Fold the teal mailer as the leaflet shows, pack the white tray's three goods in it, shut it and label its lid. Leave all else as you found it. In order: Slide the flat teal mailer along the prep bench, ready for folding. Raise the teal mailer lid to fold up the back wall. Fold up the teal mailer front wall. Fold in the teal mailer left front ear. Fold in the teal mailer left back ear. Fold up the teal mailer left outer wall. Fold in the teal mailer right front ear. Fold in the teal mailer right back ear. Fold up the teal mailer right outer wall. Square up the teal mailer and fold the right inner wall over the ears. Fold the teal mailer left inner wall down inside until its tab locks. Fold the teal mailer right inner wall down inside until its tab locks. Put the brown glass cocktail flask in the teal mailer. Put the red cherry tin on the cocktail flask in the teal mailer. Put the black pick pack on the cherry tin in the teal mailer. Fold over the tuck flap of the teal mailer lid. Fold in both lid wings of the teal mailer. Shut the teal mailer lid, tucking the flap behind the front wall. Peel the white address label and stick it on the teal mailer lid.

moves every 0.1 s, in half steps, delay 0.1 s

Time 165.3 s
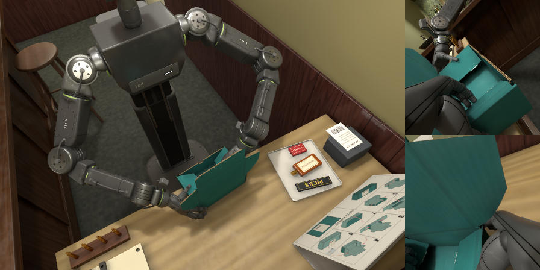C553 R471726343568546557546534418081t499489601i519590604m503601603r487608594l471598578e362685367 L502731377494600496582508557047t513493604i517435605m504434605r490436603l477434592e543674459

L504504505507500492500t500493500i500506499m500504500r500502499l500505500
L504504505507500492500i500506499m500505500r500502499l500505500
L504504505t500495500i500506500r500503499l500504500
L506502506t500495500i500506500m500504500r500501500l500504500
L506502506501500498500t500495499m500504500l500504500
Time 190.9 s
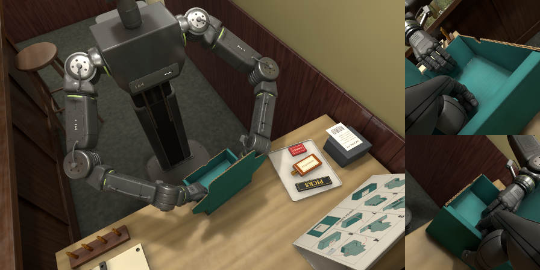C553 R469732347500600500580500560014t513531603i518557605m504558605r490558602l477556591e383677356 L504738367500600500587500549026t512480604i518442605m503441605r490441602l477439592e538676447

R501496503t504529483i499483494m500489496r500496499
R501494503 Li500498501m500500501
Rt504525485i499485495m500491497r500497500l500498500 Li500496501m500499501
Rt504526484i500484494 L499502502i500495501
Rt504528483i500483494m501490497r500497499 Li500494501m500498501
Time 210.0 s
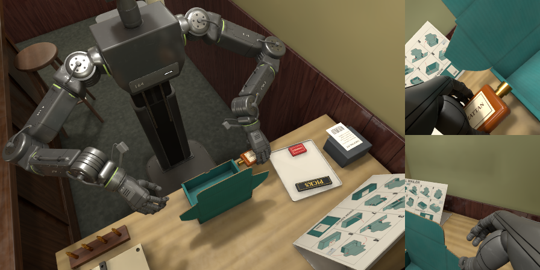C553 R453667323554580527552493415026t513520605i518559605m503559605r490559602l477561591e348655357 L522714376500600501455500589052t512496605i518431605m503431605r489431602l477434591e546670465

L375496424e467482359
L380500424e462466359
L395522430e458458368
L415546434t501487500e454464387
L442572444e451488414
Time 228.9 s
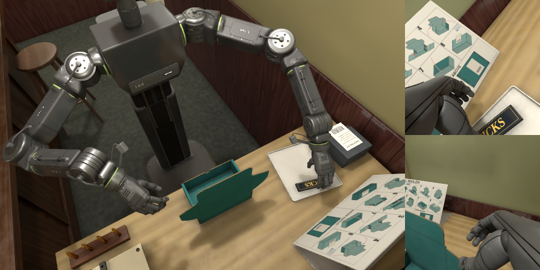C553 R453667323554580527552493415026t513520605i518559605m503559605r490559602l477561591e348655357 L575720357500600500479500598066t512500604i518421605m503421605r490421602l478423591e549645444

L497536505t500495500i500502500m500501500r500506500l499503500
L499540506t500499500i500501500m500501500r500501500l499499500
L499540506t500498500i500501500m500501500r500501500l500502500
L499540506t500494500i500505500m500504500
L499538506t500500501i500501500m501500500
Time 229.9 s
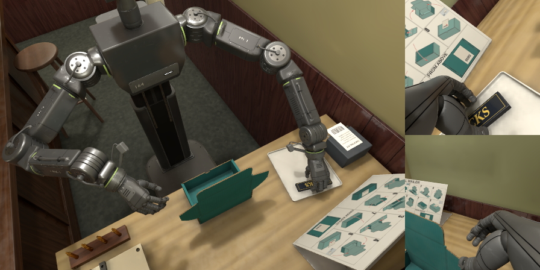C553 R453667323554580527552493415026t513520605i518559605m503559605r490559602l477561591e348655357 L575735358500600500479500598042t512488605i518433605m503432605r490432602l477431592e545656441

hold
hold
hold
L498498504
hold
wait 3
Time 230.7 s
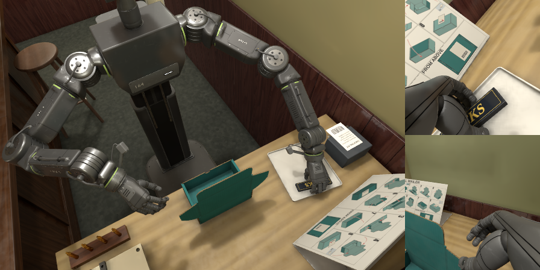C553 R453667323554580527552493415026t513520605i518559605m503559605r490559602l477561591e348655357 L575738358500600500479500598043t512488605i518433605m503433605r490432602l477431592e544658440

L498496504
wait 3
Lt500497500i500503500m500503500r500503500l500501500
Lt500495500i500505500m500505500r500505500l500504500
Lm500505500
Lt500495500i500505500m500505500r500505500l500504500
Lt500496500i500505500m500505500r500505500l500504500
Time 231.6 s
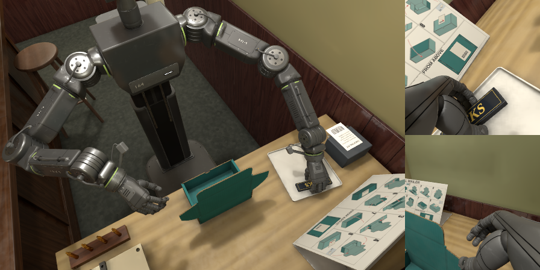C553 R453667323554580527552493415026t513520605i518559605m503559605r490559602l477561591e348655357 L575738358500600500479500598034t513484605i518437605m503437605r490436602l477434592e544658440

Lt500496500i500505500m500505500r500505500
Lt500495500i500505500m500505500r500505500l500504500
Lt500499500i500501500m500501500r500506500l500505500
Lt500493498i500502499l500507500
Lt501488497i500504499m500501499r500501500
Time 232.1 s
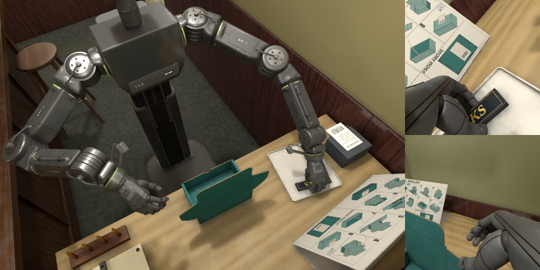C553 R453667323554580527552493415026t513520605i518559605m503559605r490559602l477561591e348655357 L575738358500600500479500598029t513483605i518442606m503442606r490443602l477441592e544658440

Lt501485497i499506499m500503499r500501499
Lt500487497r500502499
Li500507498m500504499
Li500508498r500502499
Lt499488497
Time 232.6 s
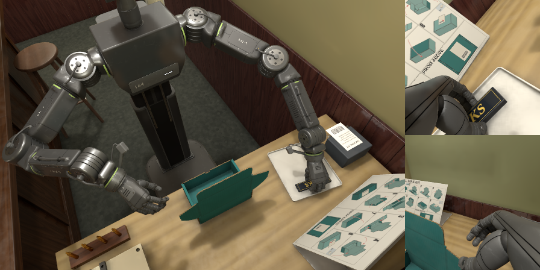C553 R453667323554580527552493415026t513520605i518559605m503559605r490559602l477561591e348655357 L575738358500600500479500598027t513481604i518441605m503442605r489442602l477445592e544658440

Li500507499
hold
L496492503
L496458503
L493422505e526438523
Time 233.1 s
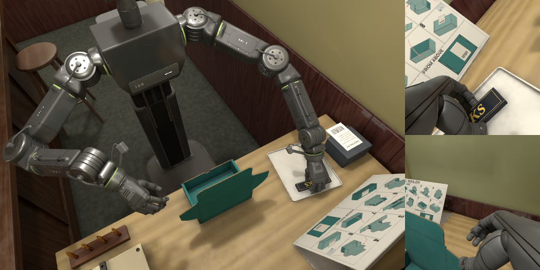C553 R453667323554580527552493415026t513520605i518559605m503559605r490559602l477561591e348655357 L575738358500600500479500598027t513481604i518441606m503442605r489442602l477445592e544658440

L468402517500498500500e537404536
L438404535500496500500e539392550
L403428552501492503500e534410564
L381448565501490503500e528448579
L366462571499488502500e522478582
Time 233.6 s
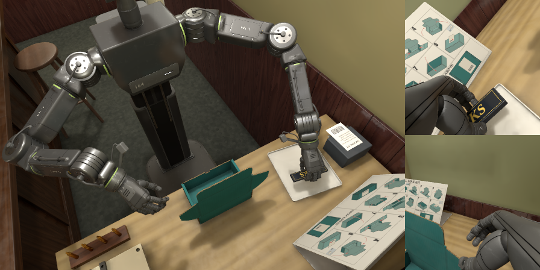C553 R453667323554579527552493415026t513520605i518559605m503559605r490559602l477561591e348655357 L566722363501600500476500597027t513481604i518442606m503442605r489442602l477445592e551642448

L364466572499486502500e515496577
L363466569497486501500e510500565
R499498502 L361466564497486501500
L357472546498488499500
L353476523500488500500
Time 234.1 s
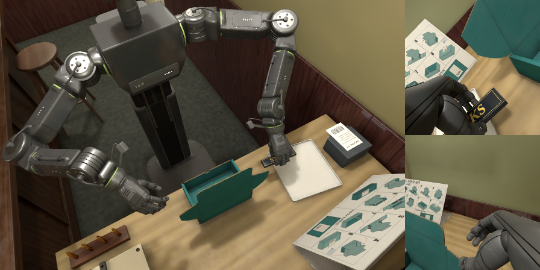C553 R453667323554580527552493415026t513520605i518559605m503559605r490559602l477561591e348655357 L540716376500600500468500595027t513481604i518442606m503442605r489442602l477445592e554639463

L354484489500488500500e486518424
L356490463501488503500e474518388
L361494441499488502500e460514363
L363496430499490502500e448514356
L367500426500490500500e437516357
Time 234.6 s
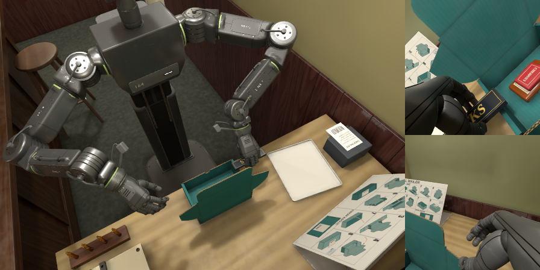C553 R453667323554580527552493415026t513520605i518559605m503559605r490559602l477561591e348655356 L513713371500600500460500592027t513481604i518442606m503442605r489442602l477445592e551642450

L371506423500492500500e423520361
L387524423500494500500t498488497r501501500
L407542425
L432560436
L456568451
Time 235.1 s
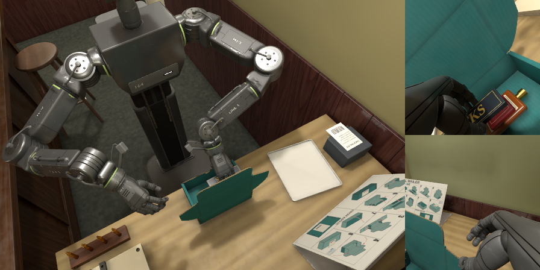C553 R453667323554580527552493415026t513520605i518559605m503559605r490559602l477561591e348655356 L491717356500600501456499590027t512481604i518442606m503442605r490441602l477445592e537647424

L477568472e459544471
L489560487e474536486
L496542498t501488498e484520491
Le492516498
hold
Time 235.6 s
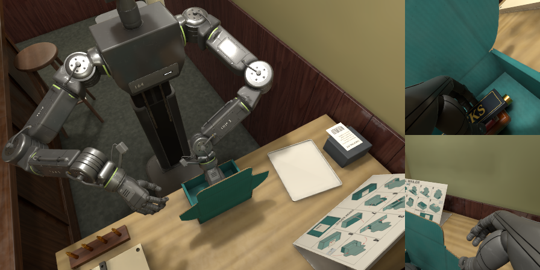C553 R453667323554580527552493415026t513520605i518559605m503559605r490559602l477561591e348655357 L486729351500600500456500590027t511481604i518442606m503442605r490441602l477445592e529655418

hold
L503500504500498500500
hold
L501498503
hold
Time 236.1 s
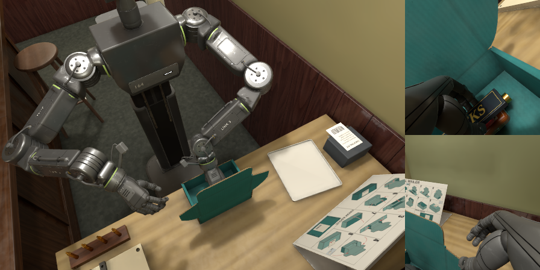C553 R453667323554579527552493415026t513520605i518559605m503559605r490559602l477561591e348655357 L486730351500600500455500589027t512481605i518442606m503442605r490441602l477445592e529656418

Lt501491498i499505499m500502499
Lt500497500i500502500m500501500r500501500
Lt500501500i500499500m500499500r500499500l500499500
Lt500501500i500499500m500499500r500498500l500498500
Lt500502500i500498500m500498500r500497500l500497500
Lt500502500i500497500m500497500r500497500l500497500
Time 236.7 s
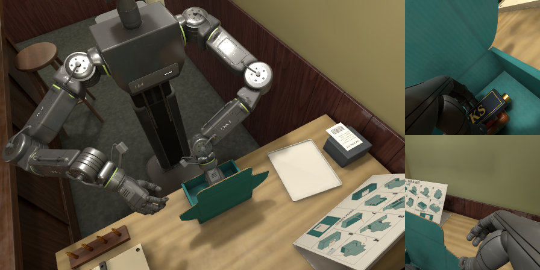C553 R453667323554579527552493415026t513520605i518559605m503559605r490559602l477561591e348655357 L486730351500600500455500589030t512483605i518441606m503441606r490441602l477444592e529656418

Lt500505500i500494500m500494500r500494500l500493500
Lt500505500i500493500m500493500r500494500l500489500
hold
Lt501502500
hold
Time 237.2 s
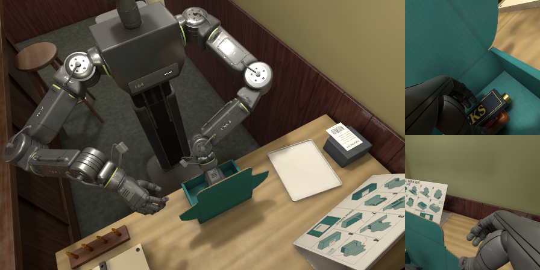C553 R453667323554579527552493415026t513520605i518559605m503559605r490559602l477561591e348655357 L486730351500600500455500589042t512488605i518433606m503433606r490434602l477433592e529656418

hold
Ll499499500
hold
L501494503
L501468503
L501436503e513462500
L501410503e518446501
L501402503e517432498
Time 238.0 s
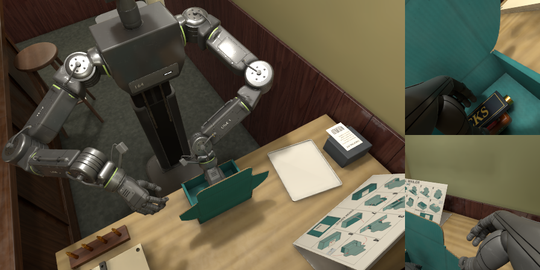C553 R453667323554579527552493415026t513520605i518559605m503559605r490559602l477561591e348655357 L486726351500600500455500589044t513489605i518433606m503432606r490433602l477431592e530654418

L501426503e511444497
L501456503
L501480503500500500500
hold
hold
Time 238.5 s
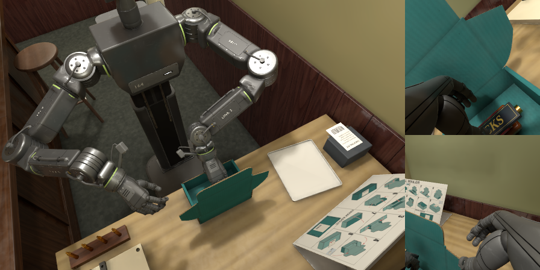C553 R453667323554579527552493415026t513520605i518559605m503559605r490559602l477561591e348655357 L486713351500600500455500589044t513489605i518433606m503432606r490433602l477431592e532645417

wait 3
L501500503
L504500502
hold
hold
L501500503
hold
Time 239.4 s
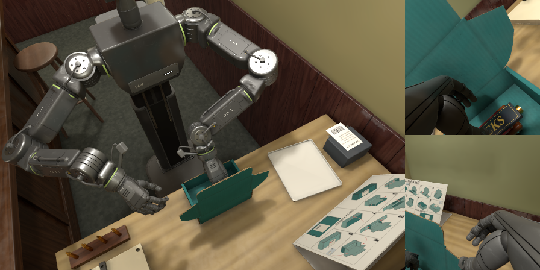C553 R453667323554579527552493415026t513520605i518559605m503559605r490559602l477561591e348655357 L487713351500600500455500589044t513489605i518433606m503432606r490433602l477431592e532645418

hold
L510502524492502511500t500495500i500506500m501506500r499505500l500504500
L519506544484506525500
L528508563478508536500t500495500i500506500r500505500
R509496505 L530510571476508540500t500495500i500505500m500505500r500505500l500504500
R542488502502500501500 L531510573475508541500t500498499i500503499m500501499l500505500
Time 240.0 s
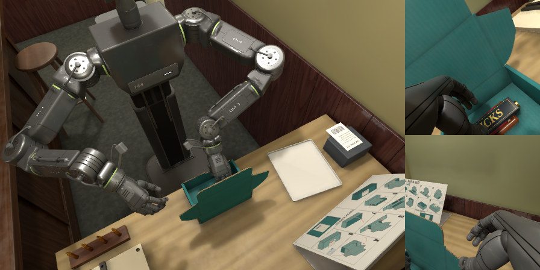C553 R453667323555579527552493415026t513520605i518559605m503559605r490559602l477561591e348655357 L489714356488599493457501590033t513484605i518439606m504438606r489438602l477434592e538647425

R579480497504500500500 L529512573475508541500t500491498i500506498m500503499e557526626
R609474500506502501500 L529512573477508542500t500498500i500502500m500501500
R627476509506502501500 L528514570477508542500t500492499i500504500m500503500
R629484526e623502466 L522522564479508539500t501487497i500506499m500504499
R627492543e615502476 L513532557479508534500t500502500i500498500m499500500
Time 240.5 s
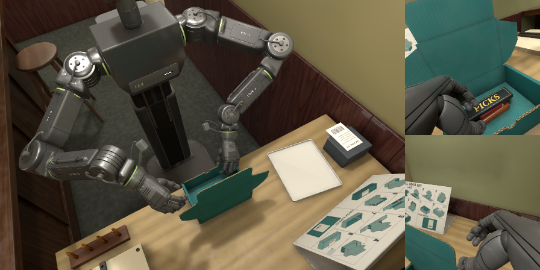C553 R469664323554579530552497414026t513520605i518559605m503559605r490559602l477561591e362657351 L493716369461589479461505592021t513477604i518444605m504442605r489441602l477439592e550652450

R618502555 L498544538m500499500
R609510554 L485554515m500498501
R586526547 L476558498497502505500
R560544532 L473558490
R538556523500500500500 L481546494
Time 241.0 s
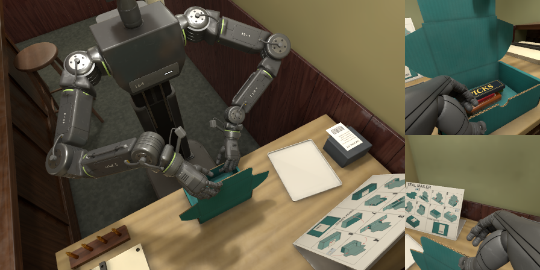C553 R491666332554579530551497414026t513520605i518559605m503559605r490559602l477561591e383658348 L492725374449582474464508593026t513480604i518442605m504441605r489441602l479439592e549660461

R524558518 Ll496501500
R516542513
R507524508
hold
hold
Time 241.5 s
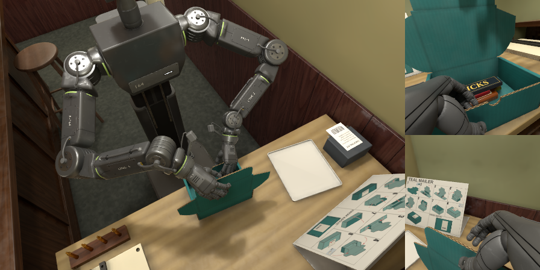C553 R495675334554579530551497414026t513520605i518559605m503559605r490559602l477561591e387663349 L490729373449582474464507593026t513480604i518442605m504441605r489441602l476439592e547665460

hold
hold
Rt500505500i500494500m500495500r500496500l500495500 Lt500496500i500505500m500505500r500506500l500506500
hold
Rt500505500i500494500m500495500r500496500l500495500 Li500505500m500505500r500506500l501506500
Rt500504500i500494500m500495500r500496500l500495500 Lt500496500i500505500m500505500r500506500l500506500
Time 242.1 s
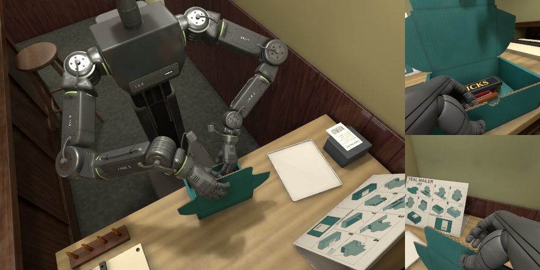C553 R495675334554579530551497414018t513524605i518554606m504555605r490556602l477557592e387663349 L490729373449582474464507593019t513477604i518446605m504445605r489446602l476444592e547665460

Rt500505500i500494500m500495500r500496500l500495500 Li500505500m500505500r500506500l500506500
Rt500505500i500494500m500495500r500496500l500495500 Lt500497500i500505500m500505500r500506500l500505500
Rt500505500i500494500m500494500r500496500l500495500 Lt500496500i500505500m500506500r500506500l500506500
Rt500505500i500494500m500494500r500496500l500495500 Lt500501500i500505500m500505500r500506500l500506500
Rt500506500i499495500m500494500r500496500l500495500 Li500506500m500506500
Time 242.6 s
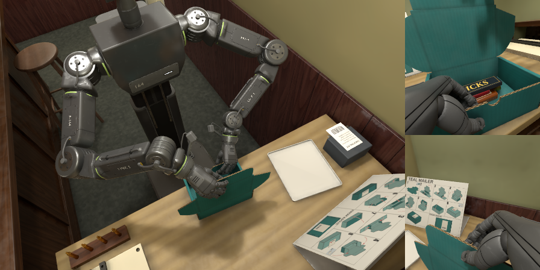C553 R495675334554579530551497414005t513530605i518546606m504547606r490550602l477550592e387663350 L490729373449582474464507593009t513474604i518452606m504453606r489454603l477452592e547665459

Rt500502499i499497499m500499499r500494500l500494500 Lt500499500i500504500m500501500r500504499l500504500
Rt501509496i499494497m500499498r500491500l500494500 Lt501490498i499504498m500502499r500501499l500501500
Rt502517493i499490496m500498498 L499500502t501481494i499507496m500503497
Rt502521491i499488495m500496498 Lt502477491i499509495m500505497r500502500l500503500
Rt502519492 Lt502481493
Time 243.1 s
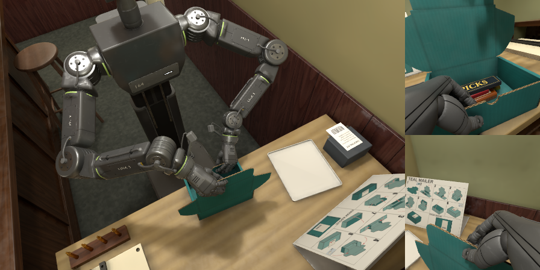C553 R495675334554579530551497414000t513533604i517545606m503544604r489541602l477542592e387663350 L490730373449582474464507593000t512470604i517458604m504458604r489458602l477456592e547665459

Ri499486494m500496498r501497498l500499500 Lr501503499
Rr501496498 Li500509496r501504498
Rl500499500 Lr501505498l500501499
Rr500498499 Lr501504498
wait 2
R493500508493500496500
R489502517481500490500
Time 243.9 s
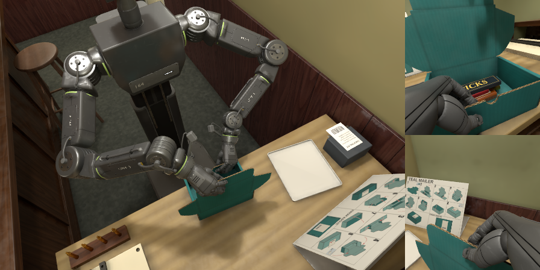C553 R495675334554579530551497414000t513533604i516544606m503543604r489540602l477540592e387663350 L490730373449582474464507593000t512469604i519459604m503458604r490459602l478459591e547665459

R485502528467500485500t501519492r501497499
R481504535460500481500
R480506537457500479500e462538520
R481508535455500478500e463542523 Lt503482493
R483510532455500478500t499517492m501496498
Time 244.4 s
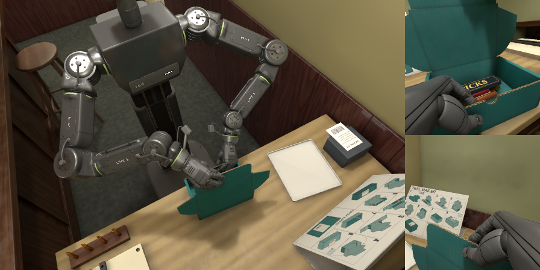C553 R493675339562577512550473418000t514534604i516545606m503543604r490539602l477540592e382668352 L490730373449582474464507593000t512469604i519459604m503458604r490459602l478459591e547665459

R485512528455500478500
R487516525455500478500t498516493i501484493
R487518520455500478500
R488520518455500478500t496515494i501482493m500495498
R489522517455500478500t495514494i503482492 Lt504483493i497510495r501504498l499500500
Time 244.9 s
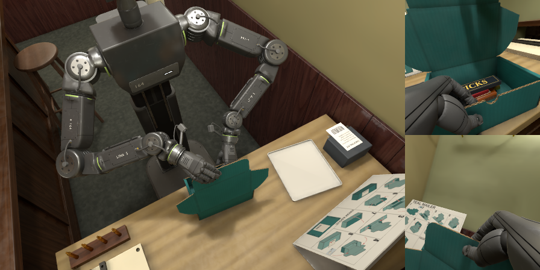C553 R491676343573567490543443431000t515536603i513546606m504543604r490539602l477540592e376678358 L490730373449582474464507593000t513469604i519459604m503458604r490459602l478459591e547665459

R490524515455500478500
R493526512455500478500t492513494i500485494e489570567
R495528509455502478500e495572577 Li502508496
R496530507453502477500
R500530504455500478500t490512494i497485494m501495497
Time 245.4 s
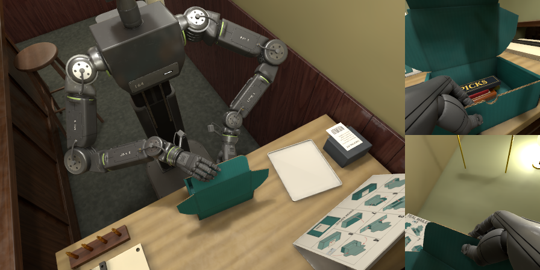C553 R490679345582550472533419451000t517537603i520548607m503543604r490538602l477540592e372690369 L490730373449582474464507593000t513469604i516458604m503458604r490459602l477458592e547665459

R507524508455498478500e551602657
R506534501459500483500e613612734
R502558496467502489500i498483493e662590772
R496576491476506494500 Li499511496m501504499
R493570496486506497500i500480491m500494496
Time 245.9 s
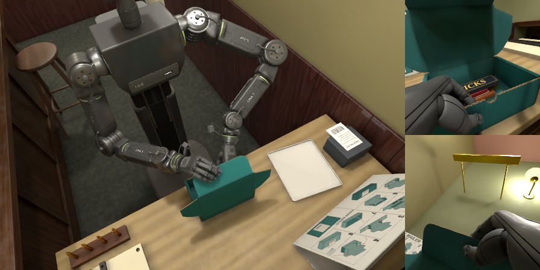C553 R491682345588528463520405477000t515537603i514547606m504544605r489540603l477540592e384709400 L490730373449582474464507593000t513468603i517457604m503458604r490459602l477458592e547665459

Rt492512494m500491495r501493497l501499500
R491524495t494516493i502485493m500493496
Rt496519492i500492497m500495498
hold
R493508496t499520492r503490495
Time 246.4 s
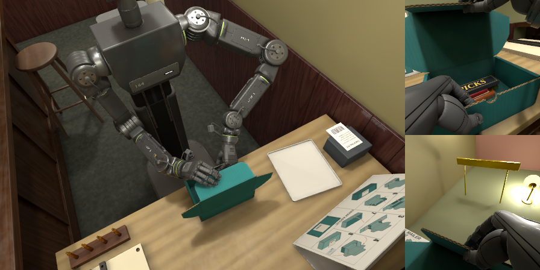C553 R491688345588524459518403482000t509531604i517542605m504543604r488544604l477542593e399711420 L490730373449582474464507593000t514468603i516458605m504458605r490459602l478458592e547665459

R492510498t499514495i499495498m500496498r502492497l500498499
R488514501t500504499i499498499m500499499r501498499l500499500
R485520503t500499500i499500500m500500499r499500500l500501500e486502504
R486530501t500498500i500501500m500501500r500501500l500501500e486502504 Lt502484494i500512494m500505497r501505497
R489536499t500498500i500501500m500501500r500500499l499501500e492500502
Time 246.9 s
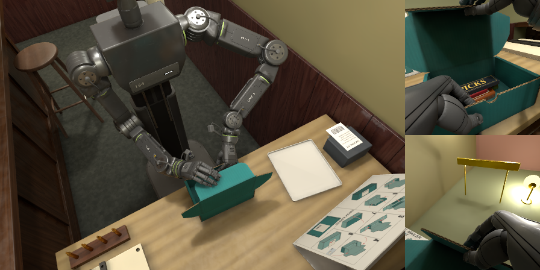C553 R490690345588525459519403482003t509529605i517544606m504546605r487548605l477545593e399711421 L490730373449582474464507593000t513468603i516458605m504458605r490459602l478458592e547665459

R493542496t500499499i500502499m500501499r501500499l499502500e501500503
R495544493t501496499i500508499m500505499r501504498l500504499e504498500
R499544490t503494499i500512500m499509499r502503495l501512497e506498497
R500540487t505494499m499509499r502502495l500510496
R501528489502500501500t504497500m499506500r502500495
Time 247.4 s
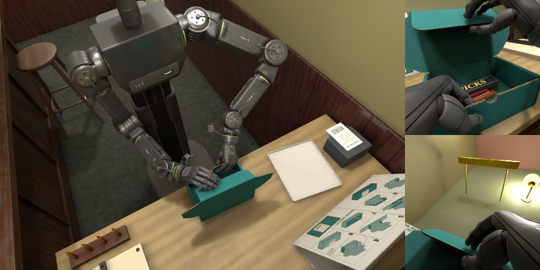C553 R490697344588525459519403482019t510522604i517552605m504554605r488562604l478557592e398711421 L490730373449582473464508593000t513469604i516458605m504458604r490459602l478459592e547665459

Rt501500500r502495496l499502499
Ri500501500r501492497l499499501
Rt500502500m500498500l499497501
Rm500497500r500493499
Rr500492499
